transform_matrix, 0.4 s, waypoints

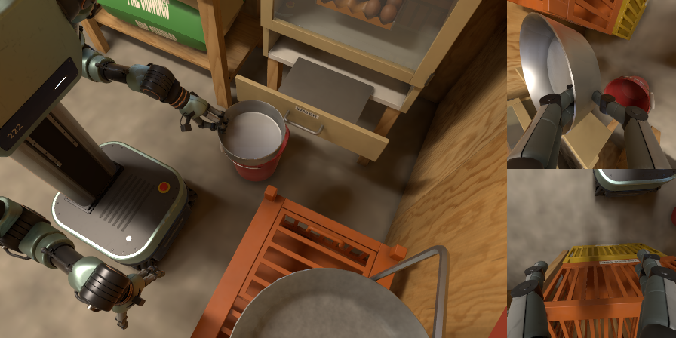R 432 -238 627, 0 0 -100, 0 100 0, 126, tips 0 -75 146, 12 74 147, -12 74 147. L 367 275 661, 60 20 -77, -74 -24 -64, 0, tips 0 8 144, 12 -8 147, -12 -8 147. Camera 737 -161 1587, -21 36 -91, 88 48 -2
right matrix: -1.000 0.000 -0.002 0.432 0.000 1.000 -0.001 -0.238 0.002 -0.001 -1.000 0.627; gripper: 0.126; thumb: 0.000 -0.075 0.146; index: 0.012 0.074 0.147; middle: -0.012 0.074 0.147
left matrix: 0.306 -0.735 0.605 0.367 -0.952 -0.236 0.196 0.275 -0.001 -0.636 -0.772 0.661; gripper: 0.000; thumb: 0.000 0.008 0.144; index: 0.012 -0.008 0.147; middle: -0.012 -0.008 0.147

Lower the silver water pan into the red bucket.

right matrix: -1.000 0.000 -0.001 0.432 0.000 1.000 -0.001 -0.237 0.001 -0.001 -1.000 0.529
left matrix: 0.307 -0.731 0.609 0.367 -0.952 -0.234 0.199 0.275 -0.003 -0.641 -0.768 0.563; thumb: 0.000 -0.008 0.136; index: 0.012 0.014 0.136; middle: -0.012 0.012 0.135
